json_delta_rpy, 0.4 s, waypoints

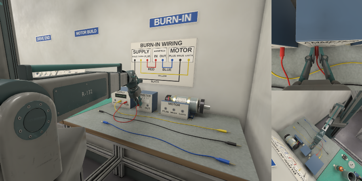R 421 664 65, 35 42 -83, 77 -64 0, 11. Base. Camera 238 -257 337, 17 97 -19, 99 -17 0

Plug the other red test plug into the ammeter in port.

{"arm": {"position": {"x": 3.6, "y": 4.5, "z": -0.3}, "rotation": {"roll": 0.7, "pitch": -0.7, "yaw": 0.0}, "grip": 0.00}, "base": {"forward": 0.5, "left": -0.2, "turn_left": 0.0}}
